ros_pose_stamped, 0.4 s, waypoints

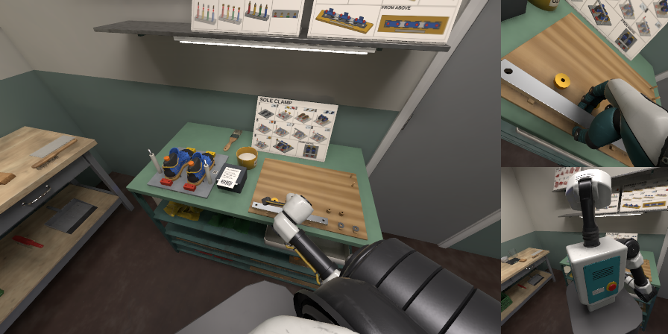R 338 -385 29, 0 1 -100, 70 -71 0, 30, tips 15 25 125, 23 69 126, 6 70 126, -10 40 66, -21 39 60. Base. Head -30 45. Camera 60 -45 710, 61 -35 -71, -50 -87 0
pose: {position: {x: 0.3379, y: -0.3853, z: 0.0295}, orientation: {x: -0.925, y: -0.380, z: -0.002, w: 0.002}}
gripper: {position: 0.0298}
thumb: {thumb_x: 0.0153, thumb_y: 0.0248, thumb_z: 0.1246}
index: {index_x: 0.0234, index_y: 0.0693, index_z: 0.1256}
middle: {middle_x: 0.0060, middle_y: 0.0700, middle_z: 0.1257}
ring: {ring_x: -0.0098, ring_y: 0.0397, ring_z: 0.0663}
little: {little_x: -0.0213, little_y: 0.0387, little_z: 0.0595}
base: {forward: 0.0000, left: 0.0000, turn_left: 0.000}
head: {pan: -0.524, tilt: 0.785}

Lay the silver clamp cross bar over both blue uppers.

pose: {position: {x: 0.3380, y: -0.3850, z: 0.0295}, orientation: {x: -0.925, y: -0.380, z: -0.002, w: 0.003}}
gripper: {position: 0.0229}
thumb: {thumb_x: 0.0158, thumb_y: 0.0313, thumb_z: 0.1230}
index: {index_x: 0.0234, index_y: 0.0643, index_z: 0.1247}
middle: {middle_x: 0.0061, middle_y: 0.0641, middle_z: 0.1245}
ring: {ring_x: -0.0098, ring_y: 0.0398, ring_z: 0.0664}
little: {little_x: -0.0208, little_y: 0.0394, little_z: 0.0596}
base: {forward: -0.0001, left: -0.0002, turn_left: 0.000}
head: {pan: -0.522, tilt: 0.784}
